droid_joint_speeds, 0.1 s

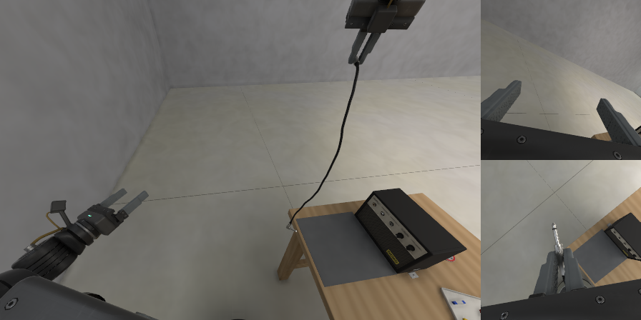R joints 141 -8 -145 42 -70 59 -39, 667 -142 691, 42 -3 -91, -9 -100 0, 10. L joints -44 28 45 143 -26 -8 -106, 366 427 348, 98 -17 -7, -13 -93 34, 110. Torso joints 910. Base. Camera 132 21 765, 74 19 -65, 24 -97 0

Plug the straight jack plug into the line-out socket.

[0.00, 0.00, 0.00, 0.00, 0.00, 0.00, 0.00, 1.00, 0.00, 0.00, 0.00, 0.00, 0.00, 0.00, 0.00, 0.00, 0.000, 0.000, 0.000, 0.00]
